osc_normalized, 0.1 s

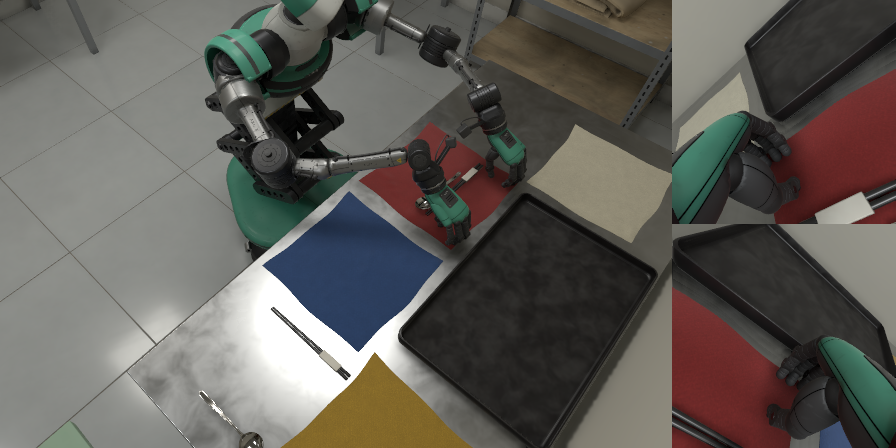R 744 -123 15, 3 0 -100, 100 1 3, 31, tips 15 25 124, 21 71 125, 4 70 125, -12 70 121, -28 72 109. L 745 94 14, 3 -1 -100, -100 1 -3, 27, tips 15 -28 123, 21 -70 124, 4 -71 125, -13 -69 122, -28 -70 109. Base. Camera 1022 -824 1042, -39 42 -82, 73 68 0

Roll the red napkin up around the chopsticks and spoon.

[-0.005, -0.001, 0.002, 0.000, 0.000, 0.000, 0.55, 0.000, 0.007, 0.002, 0.000, -0.013, 0.000, 0.000, -0.015, 0.000, 0.000, 0.000, 0.000, 0.000, 0.000, 0.000, -0.008, 0.001, 0.002, 0.000, 0.000, 0.000, 0.82, 0.003, -0.016, -0.005, 0.000, 0.008, -0.001, 0.000, 0.008, -0.001, 0.000, 0.000, 0.000, 0.000, 0.000, 0.000, 0.000, 0.000, 0.000]
